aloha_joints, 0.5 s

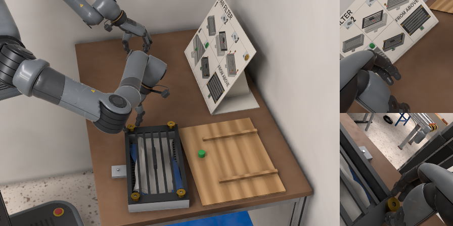R joints 49 49 -65 101 97 -103 -122, 423 -166 68, 0 0 -100, -100 -5 0, 31, tips 17 23 124, 26 70 125, 6 70 125, -13 40 66. L joints 66 69 -87 118 40 -48 67, 572 130 155, -1 2 -100, -95 33 2, 46, tips 17 -16 124, 26 -78 125, 6 -78 125, -15 -78 121. Torso joints 757. Base. Camera -22 -1448 1307, 32 68 -66, 90 -43 -1
[1.144, 1.197, -1.512, 2.062, 0.696, -0.831, 1.164, 0.48, 0.017, -0.016, 0.124, 0.026, -0.078, 0.125, 0.006, -0.078, 0.125, -0.015, -0.078, 0.121, 0.861, 0.849, -1.130, 1.769, 1.689, -1.792, -2.127, 0.32, 0.017, 0.023, 0.124, 0.026, 0.070, 0.125, 0.006, 0.070, 0.125, -0.013, 0.040, 0.066, 0.757, 0.000, 0.000, 0.000]

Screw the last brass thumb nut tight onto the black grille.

[1.145, 1.196, -1.512, 2.060, 0.697, -0.831, 1.163, 0.48, 0.017, -0.015, 0.124, 0.026, -0.078, 0.125, 0.006, -0.079, 0.124, -0.015, -0.079, 0.121, 0.844, 0.852, -1.120, 1.759, 1.694, -1.766, -2.091, 0.19, 0.017, 0.026, 0.124, 0.025, 0.064, 0.124, 0.006, 0.060, 0.125, -0.013, 0.040, 0.067, 0.757, 0.000, 0.000, 0.000]
